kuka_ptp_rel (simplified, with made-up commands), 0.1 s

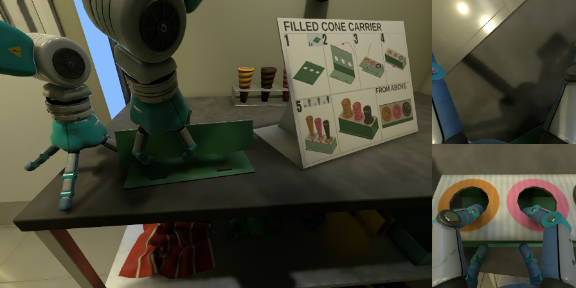R joints 108 31 -117 110 -110 59 83, 454 -119 65, 40 -14 -91, -84 -45 -30, 75, tips 0 -45 123, 38 0 123, 0 43 123, -44 0 123. L joints 86 8 -96 46 -85 70 35, 539 23 -6, 5 7 -100, 94 -35 2, 126, tips 0 105 99, 104 0 100, 0 -104 100, -106 0 98. Torso joints 429. Base. Head -30 32. Camera 152 -45 244, 74 -43 -52, -51 -86 0

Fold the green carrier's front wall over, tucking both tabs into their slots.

R: PTP_REL {A1 -0.23, A2 -2.09, A3 -0.74, A4 1.25, A5 -3.89, A6 3.13, A7 4.87}
R: GRIP(23.6)
R: SET_thumb({thumb_x 0.0, thumb_y 1.6, thumb_z -0.4})
R: SET_middle({middle_x 0.0, middle_y -1.8, middle_z -0.7})
R: SET_ring({ring_x 1.2, ring_y 0.0, ring_z -0.5})
L: PTP_REL {A1 0.01, A2 0.04, A3 -0.01, A4 0.09, A5 -0.01, A6 -0.01, A7 0.06}
